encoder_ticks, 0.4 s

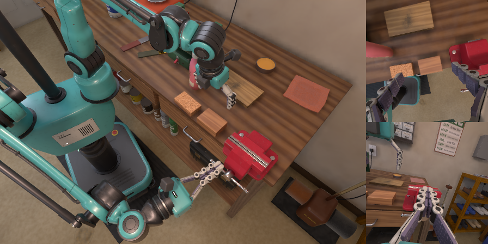R joints -24 62 126 90 69 90, 635 350 161, -6 100 0, 100 6 0, 0. L joints 31 13 110 -14 85 -108, 431 494 170, -6 25 -97, 97 22 0, 112. Torso joints 107. Camera 779 168 730, -47 27 -84, 52 85 -2
1777,2748,3483,3073,2837,3069,0,2404,2191,3304,1887,3016,823,112,107

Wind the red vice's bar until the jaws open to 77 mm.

1777,2753,3487,3073,2837,3069,0,2403,2194,3311,1887,3016,823,112,66
